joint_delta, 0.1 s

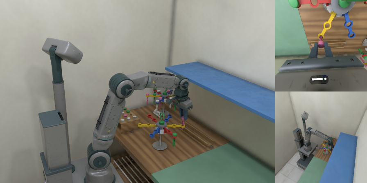R joints 15 12 17 92 -3 64 -3, 572 1 208, 22 2 -98, -10 100 0, 20. Torso joints 377. Base. Camera -287 -1035 934, 43 81 -40, 89 -46 3

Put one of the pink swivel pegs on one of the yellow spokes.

R498507498538497456503480 B500500500
